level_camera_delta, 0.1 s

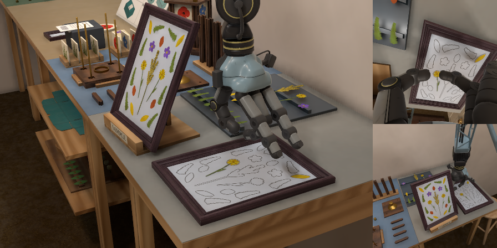R 93 507 985, 3 100 -5, 62 -6 -79, 18, tips 0 -22 158, 30 122 160, 0 20 160, -30 125 157. Camera 560, -2 44 90, 100 4 0

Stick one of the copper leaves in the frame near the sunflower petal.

R519493543501508501501t500500500i500504496m500500500r500500500
